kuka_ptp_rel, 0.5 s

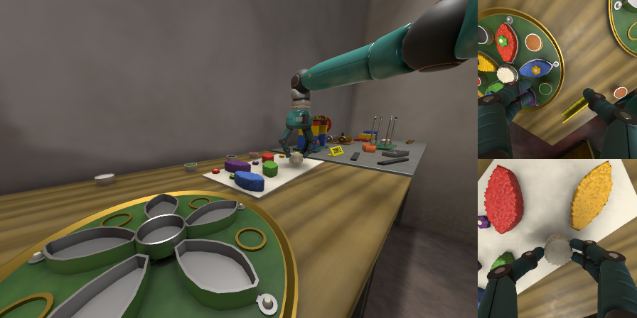R joints 103 57 -70 45 -89 89 -74, 666 -365 55, 0 1 -100, -10 -100 -1, 39, tips 0 -28 145, 12 28 147, -12 28 146. L joints 110 122 -72 139 -68 87 -73, 307 362 152, 0 1 -100, -43 -90 -1, 80, tips 0 49 146, 12 -48 147, -12 -48 147. Torso joints 390. Base. Camera 186 -25 166, 94 -26 -23, -26 -96 0

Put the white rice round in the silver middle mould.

R: PTP_REL {A1 1.47, A2 8.89, A3 0.09, A4 34.09, A5 3.05, A6 1.46, A7 26.62}
R: GRIP(23.6)
L: PTP_REL {A1 0.21, A2 0.07, A3 0.23, A4 -0.07, A5 0.22, A6 0.24, A7 -0.03}
L: GRIP(80.0)
SET_torso({t1 -1.2})
